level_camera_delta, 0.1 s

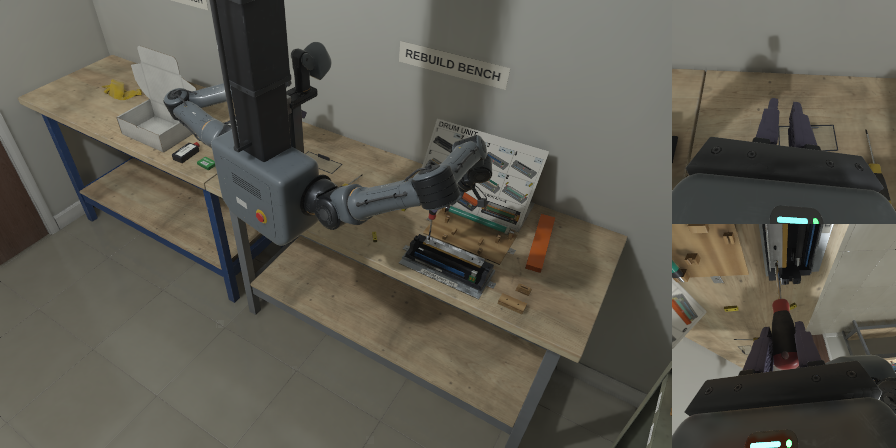R 303 1108 1309, -50 84 22, -41 0 -91, 32. L -162 1123 1913, 53 64 56, 72 0 -69, 18. Base. Camera 1316, -1 67 74, 100 2 0

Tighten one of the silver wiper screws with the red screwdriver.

R501501499495500490498 L500500500 B500500500
